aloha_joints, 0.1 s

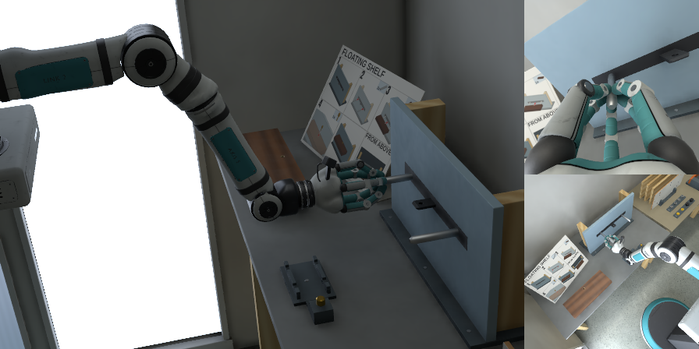R joints -3 80 77 3 -67 167, 863 32 170, 100 0 -1, -1 -20 -98, 11, tips 0 -13 146, 13 -4 146, 8 11 146, -8 11 146, -12 -4 146. Torso joints 899. Base. Camera 401 -1422 1002, 13 88 -46, 98 -19 -9
[-0.055, 1.392, 1.343, 0.055, -1.162, 2.920, 0.07, 0.000, -0.013, 0.146, 0.013, -0.004, 0.146, 0.008, 0.011, 0.146, -0.008, 0.011, 0.146, -0.012, -0.004, 0.146, 0.899, 0.000, 0.000, 0.000]

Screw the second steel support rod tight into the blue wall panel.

[-0.055, 1.391, 1.349, 0.055, -1.165, 2.832, 0.07, 0.000, -0.014, 0.146, 0.013, -0.004, 0.146, 0.009, 0.011, 0.146, -0.008, 0.011, 0.146, -0.013, -0.004, 0.146, 0.899, 0.000, 0.000, 0.000]
